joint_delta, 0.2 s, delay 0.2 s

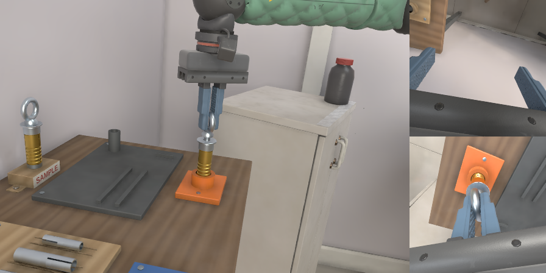R joints 101 79 -103 120 -88 87 -81, 616 -466 123, 0 2 -100, 85 53 1, 9. L joints 97 39 -87 89 95 -96 51, 867 189 238, 0 0 -100, 0 100 0, 110. Torso joints 560. Base. Camera 544 116 302, 12 -94 -33, -98 -16 9

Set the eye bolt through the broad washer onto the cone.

R511500491501501501628491 L501500500500501499500500 T498 B500500500
